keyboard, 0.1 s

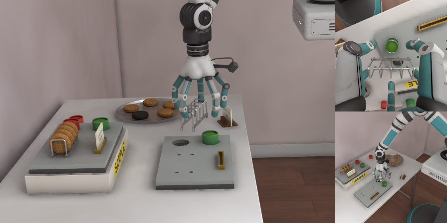R 64 489 1481, 1 100 1, -97 1 -23, 115, tips 0 -66 147, 62 -20 147, 39 53 146, -38 53 147, -63 -21 146. Base. Camera 617, -2 32 95, 100 6 0

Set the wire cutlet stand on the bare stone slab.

> a6 f3 s25 q3 x2 little 0 1 0
